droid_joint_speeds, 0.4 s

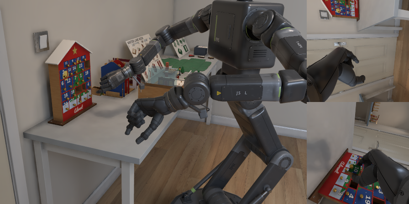R joints 49 57 -81 101 -16 -30 20, 552 -271 123, 77 -39 -50, 45 89 0, 13, tips 15 27 124, 15 64 125, 7 45 62, -10 42 56, -22 42 51. L joints 28 72 -38 102 80 -29 -68, 518 375 200, 66 23 -71, -34 94 -1, 28, tips 15 -17 124, 15 -76 125, 6 -44 74, -10 -40 66, -22 -39 59. Torso joints 376. Base. Camera 672 1113 587, -25 -90 -35, -96 26 3

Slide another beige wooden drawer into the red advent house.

[0.07, -0.01, 0.03, -0.29, 0.05, 0.28, -0.02, 1.00, 0.000, 0.000, 0.000, 0.000, 0.000, 0.000, 0.000, 0.000, 0.000, 0.000, 0.000, 0.000, 0.000, 0.000, 0.000, 0.00, 0.00, 0.00, 0.00, 0.00, 0.00, 0.00, 0.71, 0.000, 0.000, 0.000, 0.000, 0.000, 0.000, 0.000, 0.000, 0.000, 0.000, 0.000, 0.000, 0.000, 0.000, 0.000, 0.000, 0.000, 0.000, 0.000]
